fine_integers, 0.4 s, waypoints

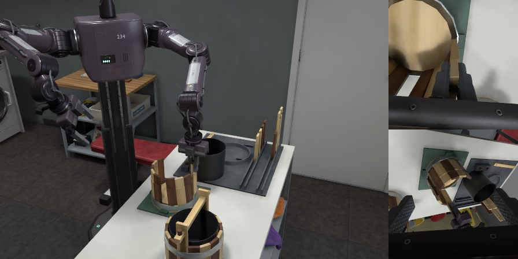R 537 -187 1217, -18 54 -82, -86 32 40, 110. L 604 186 999, 0 0 -100, 69 72 0, 9. Base. Camera 1727 -248 1778, -83 32 -45, 37 93 -1
53701,-18677,121651,-15323,24356,8706,11000,60376,18579,99910,-11733,-29136,-16,866,0,0,0

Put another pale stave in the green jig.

53706,-18725,121618,-15268,24412,8640,11000,60218,18785,99656,-11728,-29148,42,0,38,-38,4
